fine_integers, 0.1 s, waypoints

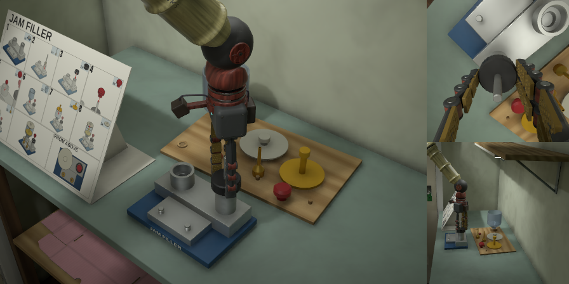R 724 -64 131, 1 -1 -100, 40 92 0, 54. Camera 282 -686 810, 44 66 -62, 83 -55 0
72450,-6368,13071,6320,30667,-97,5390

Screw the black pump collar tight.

72268,-6200,13125,10405,29580,22,5057
